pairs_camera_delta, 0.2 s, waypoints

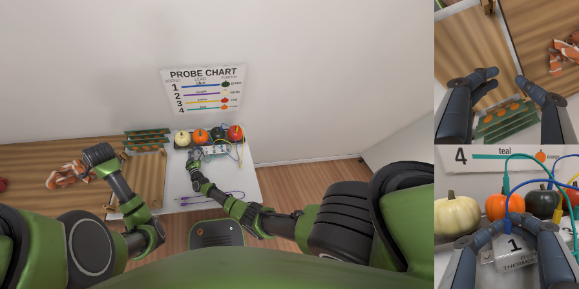R -123 26 919, 15 -83 54, 99 10 -12, 6, tips 0 -11 144, 12 11 146, -12 13 146. L -527 128 698, -20 55 81, -92 -40 4, 26, tips 0 22 145, 12 -21 147, -12 -21 147. Base. Camera 1702, 0 -54 -84

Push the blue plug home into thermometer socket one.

R: position x=+0 y=+1 z=-3 rotation rx=-0.1 ry=-0.2 rz=+0.0 grip=+4 thumb thumb_x=+0 thumb_y=-2 thumb_z=+0 index index_x=+0 index_y=+2 index_z=+0 middle middle_x=+0 middle_y=+2 middle_z=+0 | L: position x=+0 y=-1 z=+1 rotation rx=-0.1 ry=+0.0 rz=+0.0 thumb thumb_x=+0 thumb_y=+0 thumb_z=+1 index index_x=+0 index_y=+0 index_z=+0 middle middle_x=+0 middle_y=+0 middle_z=+0 | base forward=+0 left=+0 turn_left=+0.0
